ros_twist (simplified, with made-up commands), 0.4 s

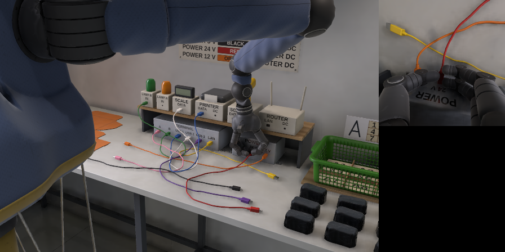R 793 -403 34, 10 -15 -98, 5 99 -15, 4, tips 0 -16 158, 15 9 160, -15 12 160. Base. Camera -550 -763 662, 85 39 -35, 42 -91 0

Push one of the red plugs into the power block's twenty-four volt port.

twist: {linear: {x: -0.008, y: 0.001, z: 0.002}, angular: {x: 0.00, y: 0.00, z: 0.00}}
gripper: {position: 0.000}
thumb: {thumb_x: 0.000, thumb_y: 0.000, thumb_z: 0.000}
index: {index_x: 0.000, index_y: -0.002, index_z: -0.001}
middle: {middle_x: 0.000, middle_y: 0.000, middle_z: 0.000}
cmd_vel: {linear: {x: 0.000, y: 0.000}, angular: {z: 0.000}}
